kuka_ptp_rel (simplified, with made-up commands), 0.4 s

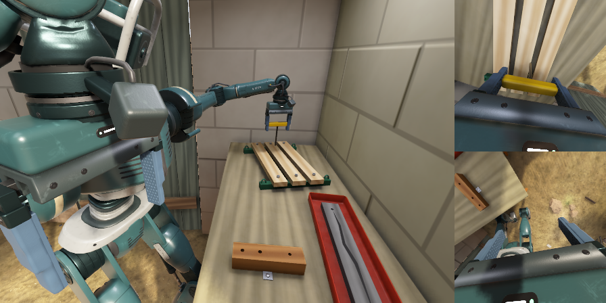R joints 126 60 -84 116 -55 113 -116, 320 -252 1160, 0 0 -100, 0 -100 0, 110. L joints 84 98 -71 84 -91 103 108, 306 626 1005, -1 0 -100, -85 -52 1, 89. Torso joints 362. Base. Camera 496 -360 1322, -38 83 -41, 91 42 0

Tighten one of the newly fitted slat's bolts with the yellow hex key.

R: PTP_REL {A1 -0.02, A2 0.04, A3 0.00, A4 0.06, A5 -0.02, A6 -0.03, A7 0.00}
L: PTP_REL {A1 1.70, A2 -4.15, A3 1.99, A4 -22.56, A5 -7.94, A6 1.40, A7 25.15}
L: GRIP(79.5)
